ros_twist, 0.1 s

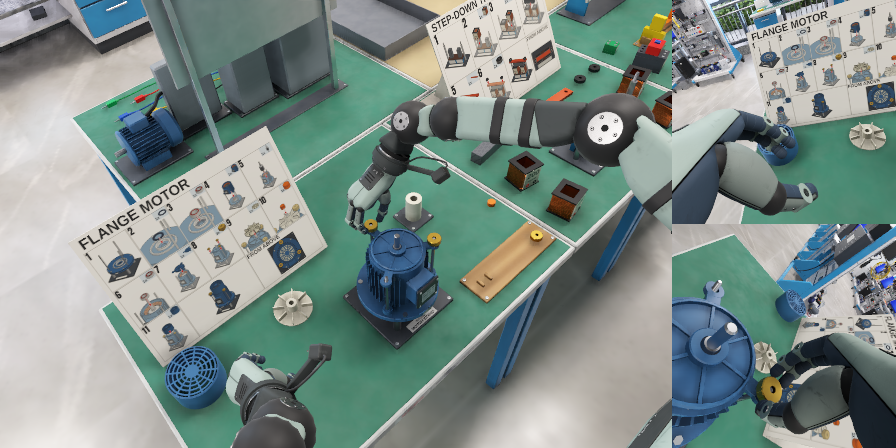R 633 -81 189, 1 0 -100, 16 99 0, 23, tips 12 21 104, 20 58 105, 5 57 105, -9 33 55. L 503 226 228, 22 -46 -86, -90 -43 0, 38, tips 13 -14 104, 20 -65 106, 5 -65 106, -8 -34 56. Base. Camera 179 297 902, 53 -35 -77, -64 -76 -10

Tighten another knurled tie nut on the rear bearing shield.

right_twist: {linear: {x: -0.007, y: -0.005, z: 0.005}, angular: {x: -0.02, y: 0.00, z: 0.10}}
right_gripper: {position: 0.016}
right_thumb: {thumb_x: -0.005, thumb_y: 0.013, thumb_z: 0.000}
right_index: {index_x: 0.003, index_y: -0.012, index_z: 0.000}
right_middle: {middle_x: 0.000, middle_y: -0.010, middle_z: 0.001}
right_ring: {ring_x: 0.000, ring_y: 0.000, ring_z: 0.000}
left_twist: {linear: {x: -0.001, y: 0.005, z: 0.000}, angular: {x: 0.00, y: 0.00, z: 0.00}}
left_gripper: {position: 0.038}
left_thumb: {thumb_x: 0.000, thumb_y: 0.000, thumb_z: 0.000}
left_index: {index_x: 0.000, index_y: 0.000, index_z: 0.000}
left_middle: {middle_x: 0.000, middle_y: 0.000, middle_z: 0.000}
left_ring: {ring_x: 0.000, ring_y: 0.000, ring_z: 0.000}
cmd_vel: {linear: {x: 0.000, y: 0.000}, angular: {z: 0.00}}
